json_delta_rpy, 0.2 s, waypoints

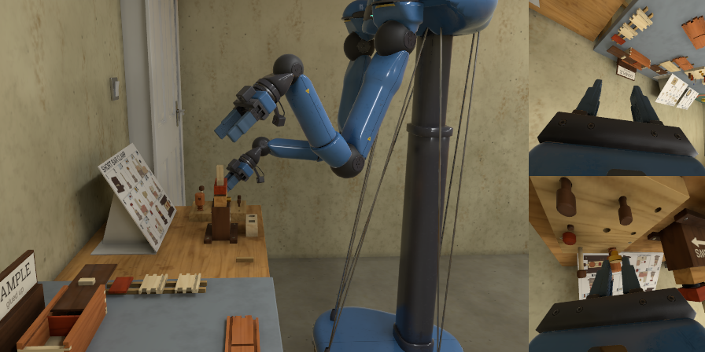R 587 -103 99, 66 39 -64, -51 86 -1, 21. L 542 484 387, 66 39 -64, -50 87 1, 52. Base. Camera 499 1584 540, -4 -97 -23, -100 4 0

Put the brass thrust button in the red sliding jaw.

{"right": {"position": {"x": 0.1, "y": 27.1, "z": 40.7}, "rotation": {"roll": -0.5, "pitch": 0.1, "yaw": 2.0}, "grip": 0.00}, "left": {"position": {"x": 0.0, "y": 0.2, "z": -0.2}}, "base": {"forward": -0.1, "left": -0.1, "turn_left": 0.0}}
